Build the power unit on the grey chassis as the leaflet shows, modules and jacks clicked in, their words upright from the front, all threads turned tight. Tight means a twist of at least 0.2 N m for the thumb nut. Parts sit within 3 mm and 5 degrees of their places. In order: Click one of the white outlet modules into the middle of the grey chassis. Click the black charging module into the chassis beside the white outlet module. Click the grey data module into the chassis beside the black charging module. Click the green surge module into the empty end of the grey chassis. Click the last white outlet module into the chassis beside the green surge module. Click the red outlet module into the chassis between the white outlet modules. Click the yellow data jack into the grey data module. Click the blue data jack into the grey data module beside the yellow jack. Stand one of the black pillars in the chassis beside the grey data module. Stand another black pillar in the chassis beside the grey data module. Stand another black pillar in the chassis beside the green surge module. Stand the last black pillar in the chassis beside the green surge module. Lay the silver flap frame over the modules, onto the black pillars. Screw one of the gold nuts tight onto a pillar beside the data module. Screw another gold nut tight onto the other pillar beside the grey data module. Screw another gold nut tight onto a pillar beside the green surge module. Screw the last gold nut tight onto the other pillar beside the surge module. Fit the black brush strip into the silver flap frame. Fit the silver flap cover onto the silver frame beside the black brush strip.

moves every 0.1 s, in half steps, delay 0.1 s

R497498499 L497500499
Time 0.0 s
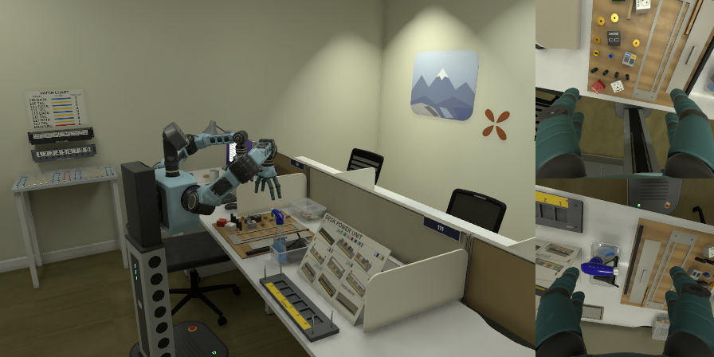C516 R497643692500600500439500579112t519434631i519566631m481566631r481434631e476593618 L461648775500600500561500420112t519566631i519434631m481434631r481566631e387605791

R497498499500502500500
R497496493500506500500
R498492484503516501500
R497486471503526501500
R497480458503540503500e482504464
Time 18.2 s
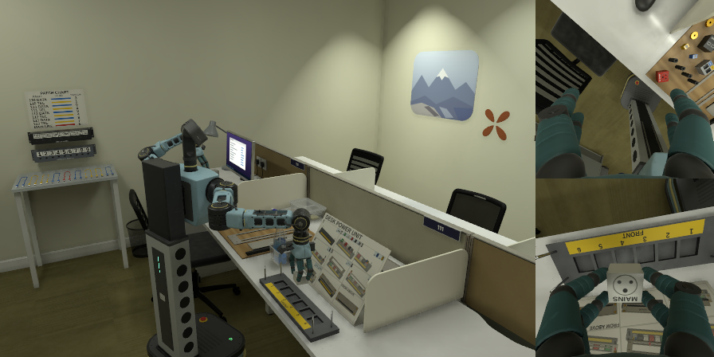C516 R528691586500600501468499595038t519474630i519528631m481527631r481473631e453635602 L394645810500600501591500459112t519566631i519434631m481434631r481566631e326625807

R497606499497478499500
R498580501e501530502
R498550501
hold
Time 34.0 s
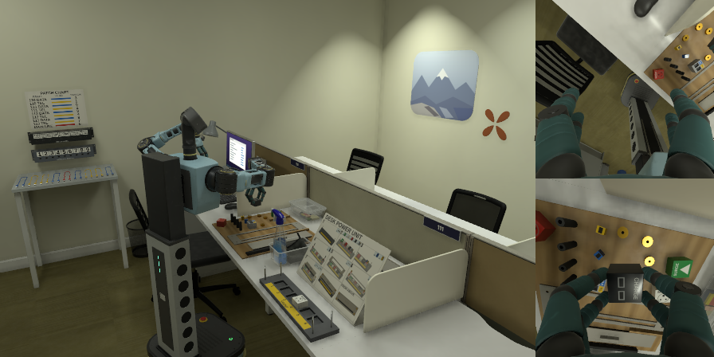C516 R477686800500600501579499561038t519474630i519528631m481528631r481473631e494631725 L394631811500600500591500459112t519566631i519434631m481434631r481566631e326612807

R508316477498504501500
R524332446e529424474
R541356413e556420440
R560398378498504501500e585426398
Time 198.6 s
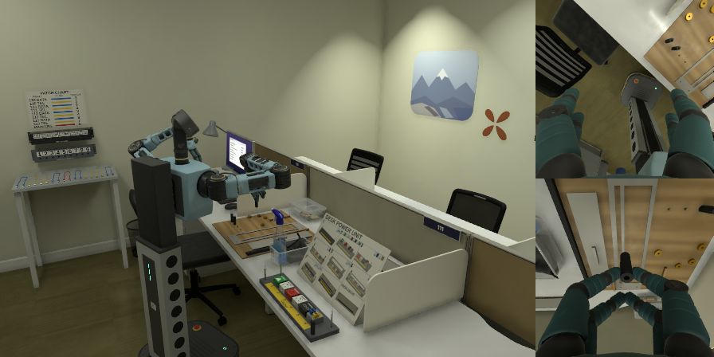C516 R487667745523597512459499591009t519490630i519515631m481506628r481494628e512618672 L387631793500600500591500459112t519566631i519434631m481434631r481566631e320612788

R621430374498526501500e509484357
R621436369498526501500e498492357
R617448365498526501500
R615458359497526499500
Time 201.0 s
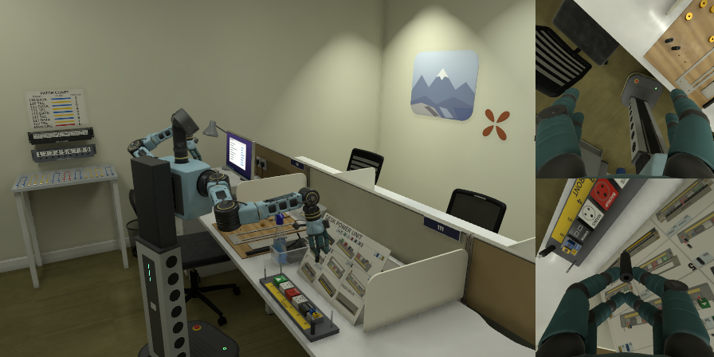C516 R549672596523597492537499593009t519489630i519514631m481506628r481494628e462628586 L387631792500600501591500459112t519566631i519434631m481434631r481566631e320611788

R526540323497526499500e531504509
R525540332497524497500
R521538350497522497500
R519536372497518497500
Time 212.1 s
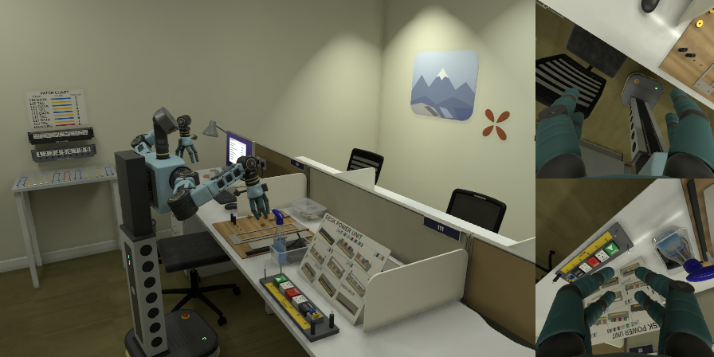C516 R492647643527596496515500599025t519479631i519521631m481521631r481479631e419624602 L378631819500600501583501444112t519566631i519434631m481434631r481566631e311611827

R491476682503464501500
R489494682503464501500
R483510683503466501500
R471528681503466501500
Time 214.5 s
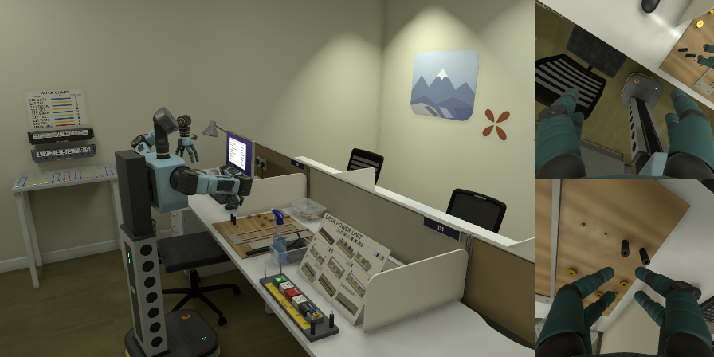C516 R448694794515597519421500561025t519479631i519521631m481521631r481479631e466638709 L378631819500600501583500444112t519566631i519434631m481434631r481566631e311611827

R476544554
R486530529
R494516513
hold
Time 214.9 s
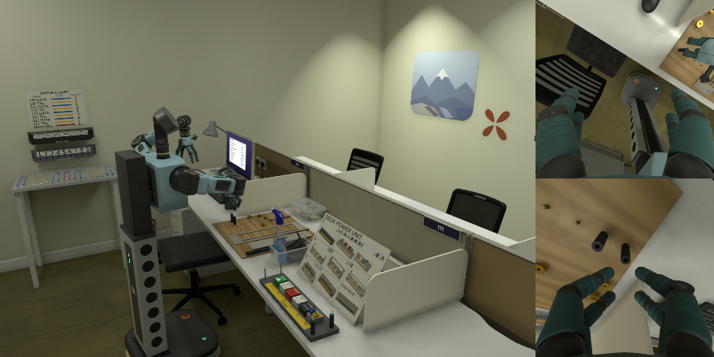C516 R444701803514597520418500557025t519479631i519521631m481521631r481479631e458641718 L378631819500600501583500444112t519566631i519434631m481434631r481566631e311611827

hold
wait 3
R500498496
hold
hold
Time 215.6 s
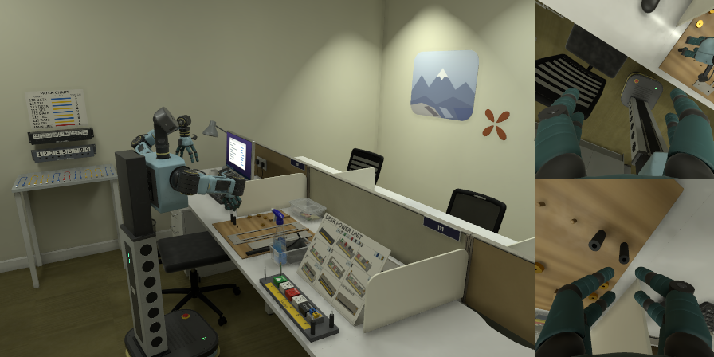C516 R444701803515597521418500557025t519479631i519521631m481521631r481479631e457642718 L378631819500600501583500444112t519566631i519434631m481434631r481566631e311611827

hold
R500512496
R500524496
R500540494
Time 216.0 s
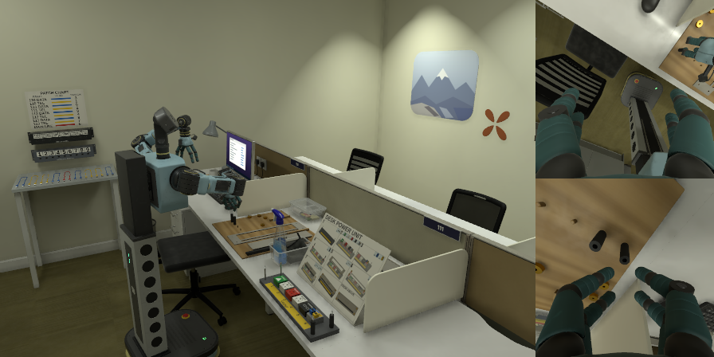C516 R444702803515597521418500557025t519479631i519521631m481521631r481479631e457642718 L378631819500600501583500444112t519566631i519434631m481434631r481566631e311611827

R500544496
R500542496
R499532496
R499520496
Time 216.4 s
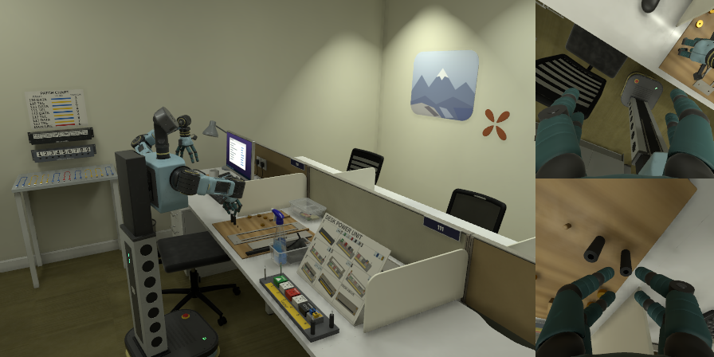C516 R444709803515597521418500557025t519479631i519521631m481521631r481479631e456645718 L378631819500600501583500444112t519566631i519434631m481434631r481566631e311611827

hold
hold
hold
hold
Rt500504500i500495500m500495500r500504500
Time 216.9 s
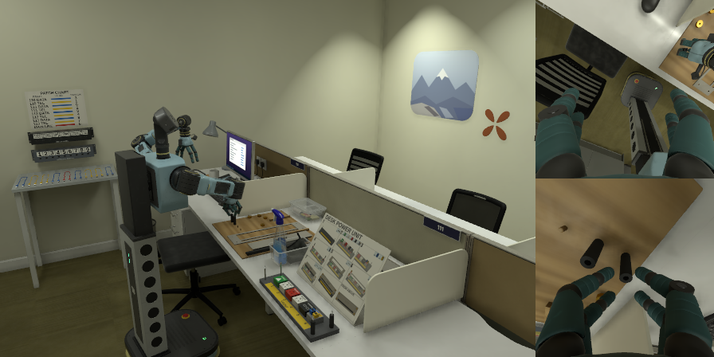C516 R444711803515597521418500557025t519479631i519521631m481521631r481479631e456646717 L378631819500600501583500444112t519566631i519434631m481434631r481566631e311611827

R499498498
Rt500505500i500495500r500504500
Rt500505500i500495500m500495500r500504500
Rt500504500i500495500m500495500r500504500
Rt500505500i500495500r500504500
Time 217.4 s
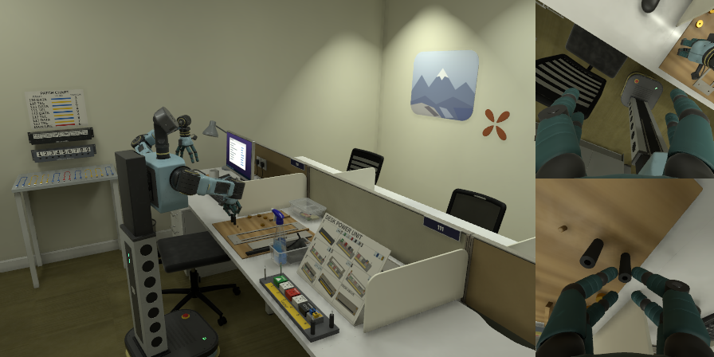C516 R444711803515597521418500557015t519485631i519516631m481516631r481483631e456646717 L378631819500600501583500444112t519566631i519434631m481434631r481566631e311611827

Rt500499500i500500499m500496500r500504500
Rt500499500i500500499m500497500r500504500
Rt500505498i500490497m500493498r500506498
Rt500512495i500482493m500487493r500513494
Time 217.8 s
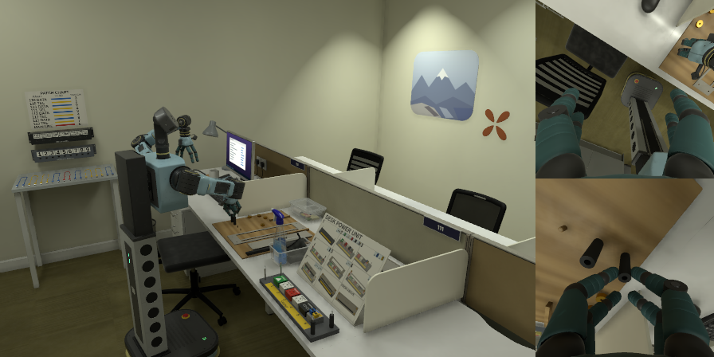C516 R444711803515597521418500557014t519485631i519515631m481511631r481488631e456646717 L378631819500600501583500444112t519566631i519434631m481434631r481566631e311611827

Rt500515493i500477490m500482490r500517491
Ri500479490m500486492
Rt500514494
Ri500478490
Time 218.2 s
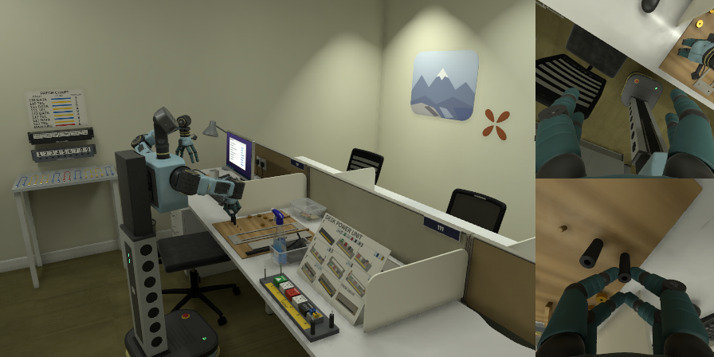C516 R444711803515597521418500557009t519488630i519513631m481505628r481494628e456646717 L378631819500600501583500444112t519566631i519434631m481434631r481566631e311611827

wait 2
R501478497
R501454497
R502420495e518462497
R503394486e526450494
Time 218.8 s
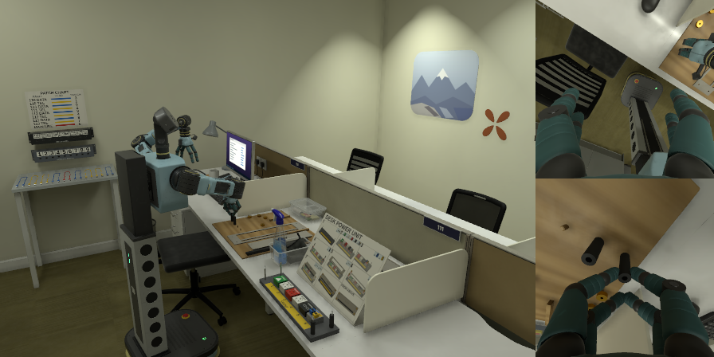C516 R444708803515597521418500557009t519488630i519513631m481505628r481494628e456645717 L378631819500600500583500444112t519566631i519434631m481434631r481566631e311611827

R510372466e541444478
R520360441e554442457
R532368410e568448431
R542382383e573456407
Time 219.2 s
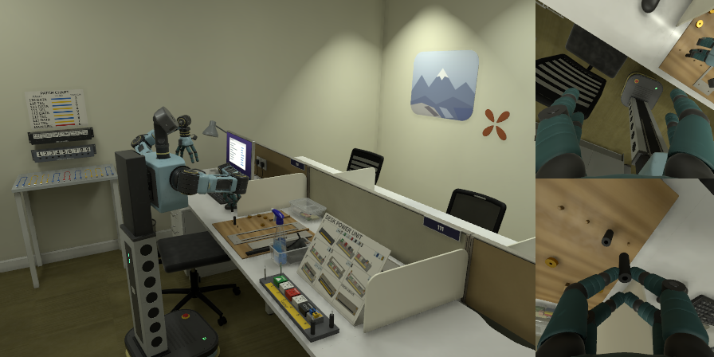C516 R446691799515596522418500557009t519488630i519513631m481505628r481494628e462637714 L378631819500600500583500444112t519566631i519434631m481434631r481566631e311611827

R550404363e574462386
R555418350t500513495i500477488e566472371
R557428343e555478361
R558432340e545478350
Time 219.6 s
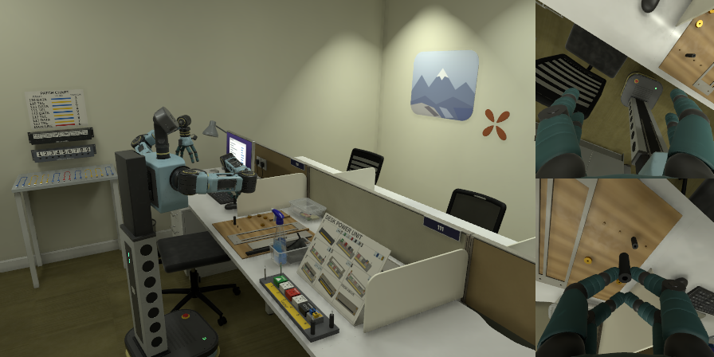C516 R452674780515596523417499556009t519488630i519513631m481505628r481494628e474631698 L378631819500600500583500444112t519566631i519434631m481434631r481566631e311611827

R558434340
R558436340
R556436341
R557438338
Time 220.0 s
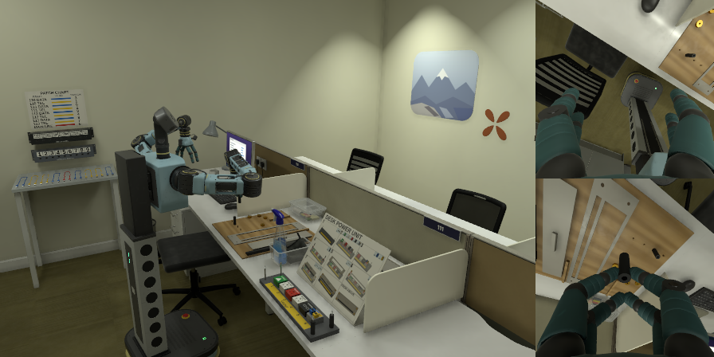C516 R461664756515596523417499556009t519487630i519512631m481505628r481494628e479628674 L378631819500600500583500444112t519566631i519434631m481434631r481566631e311611827

R557444336
R557450336
R555458333
R555468331
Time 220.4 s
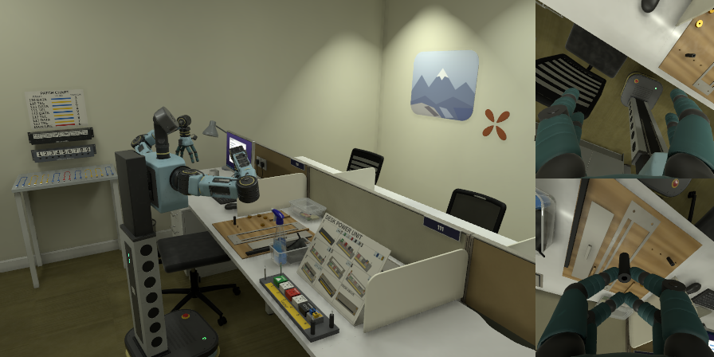C516 R470655732515596523417499556009t519487630i519512631m481505628r481494628e476624648 L378631819500600500583500444112t519566631i519434631m481434631r481566631e311611827

R554476329
R554486329
R553492327e356474371
R553496327e354480396
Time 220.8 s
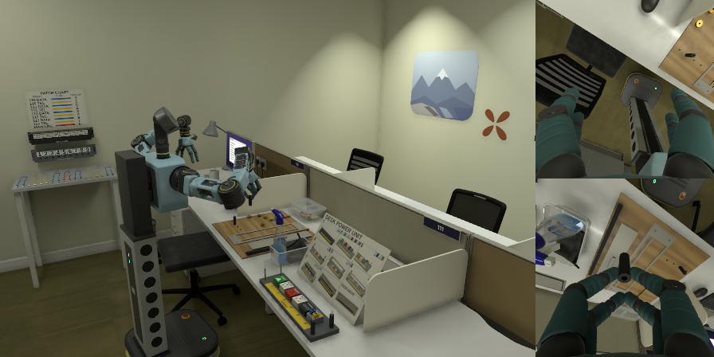C516 R479651706514596522417499556009t519487630i519512631m481505628r481494628e459621622 L378631819500600500583500444112t519566631i519434631m481434631r481566631e311611827

R550502326e356488416
R551512328e366492436
R547530329e377492453
R543548335499500498500e391496467
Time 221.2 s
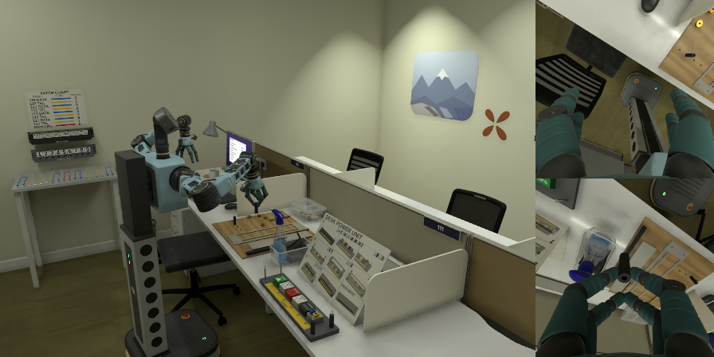C516 R487651680514596522417499556009t519487631i519512631m481505628r481494628e437618607 L378631819500600500583500444112t519566631i519434631m481434631r481566631e311611827

R535574343e406498479
R527596354e421504485
R520612370
R514618387
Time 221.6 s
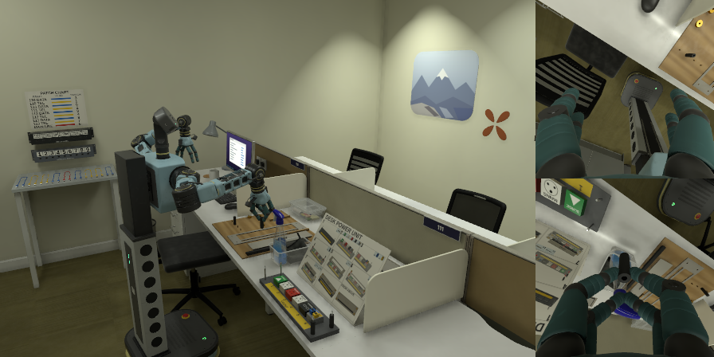C516 R493660656514596523417499556009t519487631i519512631m481505628r481494628e421617603 L378631819500600501583500444112t519566631i519434631m481434631r481566631e311611827

R510614404
R506602422
R505584442
R502564461
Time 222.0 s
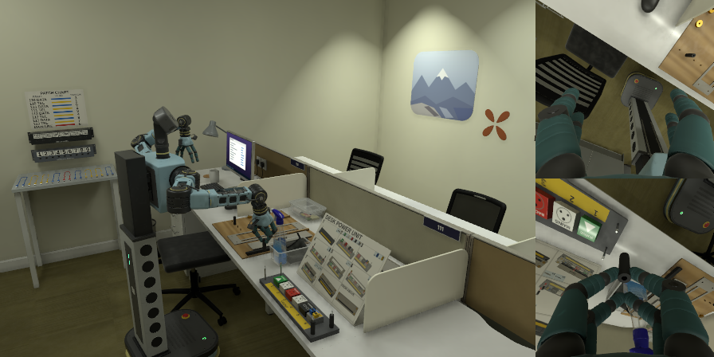C516 R495678640514596523417499556009t519487631i519512631m481505628r481494628e415618602 L378631819500600501583500444112t519566631i519434631m481434631r481566631e311611827

R500542477
hold
hold
hold
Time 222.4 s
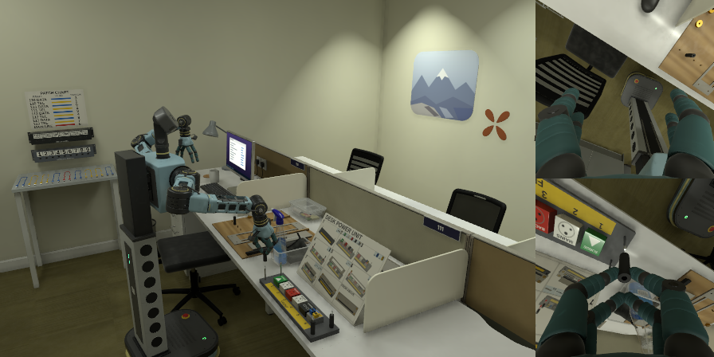C516 R496686635515596522417500556009t519487631i519512631m481505628r481494628e415618602 L378631819500600501583500444112t519566631i519434631m481434631r481566631e311611827

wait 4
R499498503
hold
hold
hold
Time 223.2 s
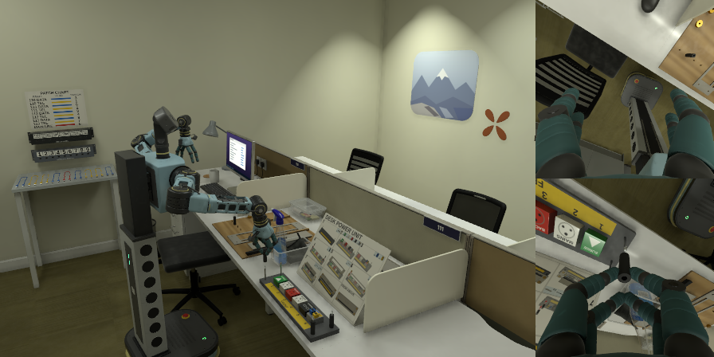C516 R496686635515596522417500556009t519487631i519512631m481505628r481494628e415618602 L378631819500600501583500444112t519566631i519434631m481434631r481566631e311611827

hold
R498510501
R496520501498500501500
R496526501
R496526501
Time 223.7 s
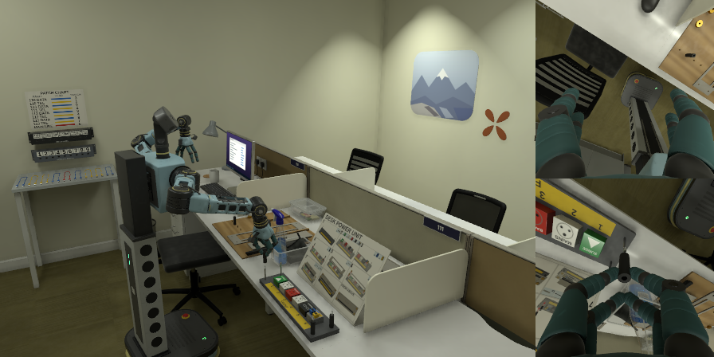C516 R496688635515597522417500556009t519487631i519512631m481505628r481494628e416618602 L378631819500600501583500444112t519566631i519434631m481434631r481566631e311611827

R498522501
R498518501
R498516501
R497516499
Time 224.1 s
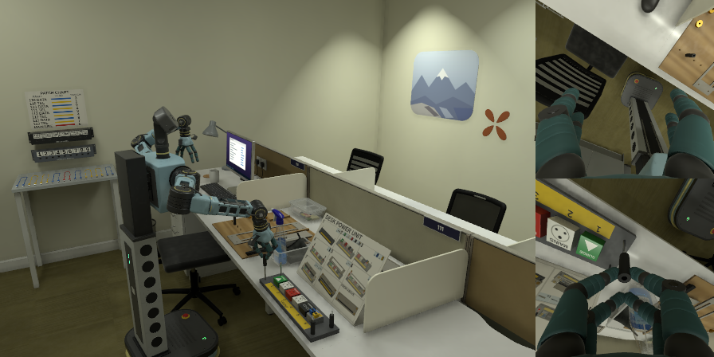C516 R495692636515597521417500556009t519487631i519512631m481505628r481494628e417618602 L378631819500600501583500444112t519566631i519434631m481434631r481566631e311611827

R497520499
R497526499e502510499
R498538501
R498546501
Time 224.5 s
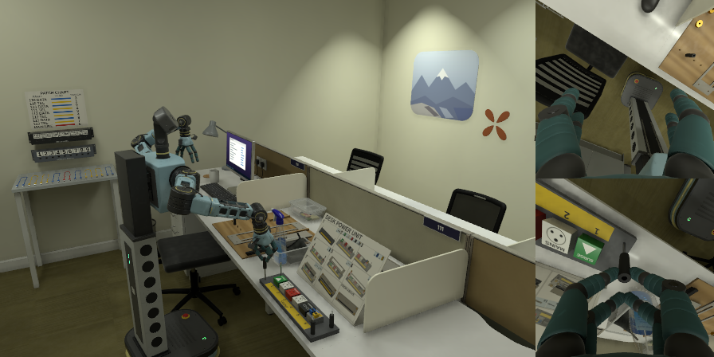C516 R495695636514597521417500556009t519487631i519512631m481505628r481494628e418619602 L378631819500600501583500444112t519566631i519434631m481434631r481566631e311611827

R500552500
R499554498
R497548499
R497540499t500512496i500477488
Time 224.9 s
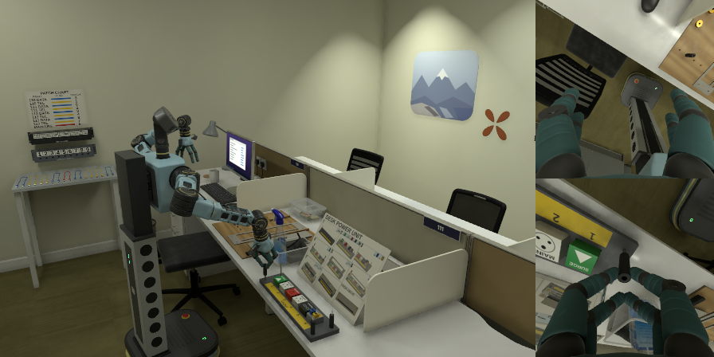C516 R495703636514597521417500556009t519487631i519512631m481505628r481494628e420620603 L378631819500600501583500444112t519566631i519434631m481434631r481566631e311611827

R497530499
R498522501
hold
Rt500514494
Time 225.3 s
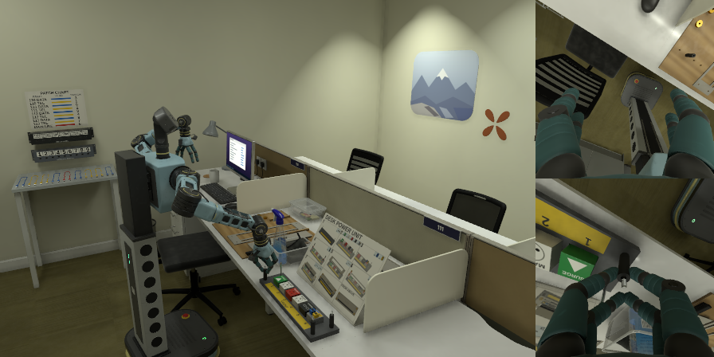C516 R495708636514597521417500556009t519487631i519512631m481505628r481494628e422621603 L378631819500600501583500444112t519566631i519434631m481434631r481566631e311611827

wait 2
Rt500510496i500483491m500491495r500509495
Rt500503499i500494498m500497499r500503499
Rt500499500i500501500m500501500r500499500
Rt500497500i500503500m500503500r500497500
Rt500495500i500505500m500505500r500495500
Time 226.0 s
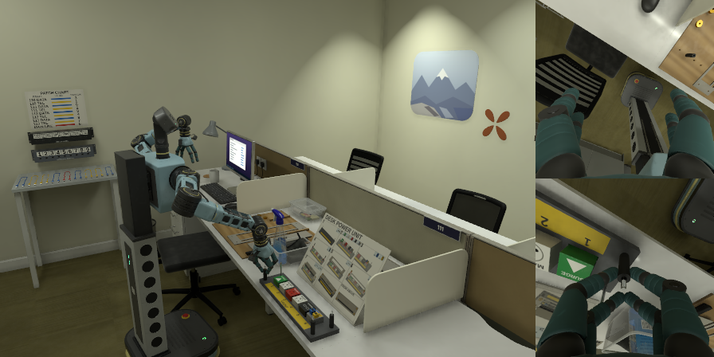C516 R495708636515597521417500556012t519485631i519513631m481506628r481492629e422621603 L378631819500600501583500444112t519566631i519434631m481434631r481566631e311611827

Rt500493500i500507500m500510501r500491501
Rt500495500m500511502r500490502
Rt500498500m500509502r500492502
Rm500506502r500495502
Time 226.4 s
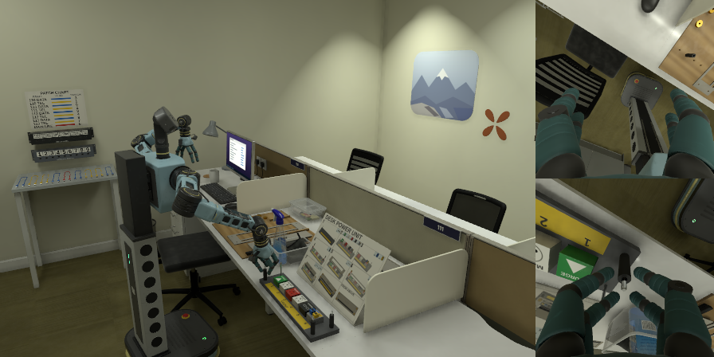C516 R495709636514597521417500556025t519479631i519520631m481516630r481484630e423621603 L378631819500600501583500444112t519566631i519434631m481434631r481566631e311611827

Rr500497501
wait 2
R498478501m500501500r500499500
R499452503r500499500
R497418514m500501500
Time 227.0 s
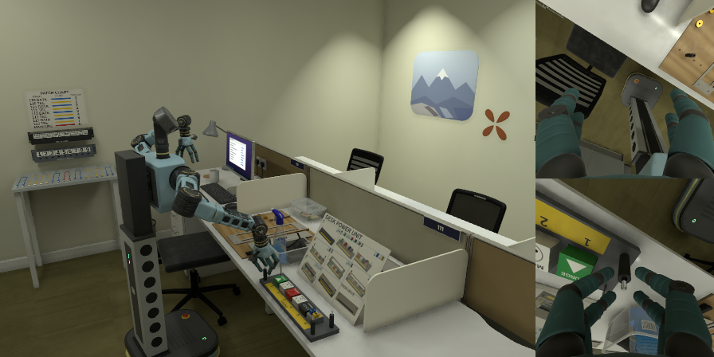C516 R495708636515597521417500556026t519479631i519521631m481520631r481480631e422621603 L378631819500600501583501444112t519566631i519434631m481434631r481566631e311611827

R494390528e466492496
R492366546
R489348560
R487340572
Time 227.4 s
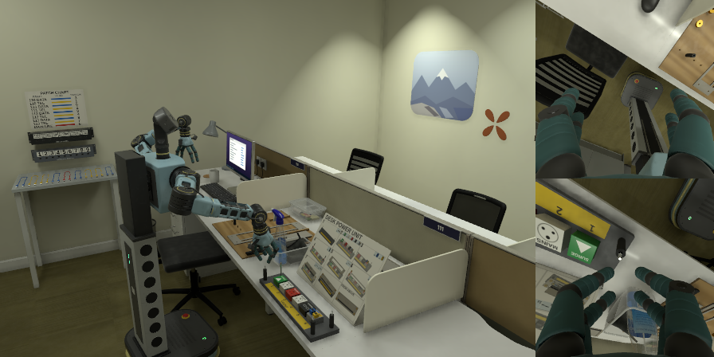C516 R495694639515597521418501557026t519479631i519521631m481521631r481479631e418619602 L378631819500600501583501444112t519566631i519434631m481434631r481566631e311611827

R486338580501498502500
R480344593e534500504
R475356608
R468378628
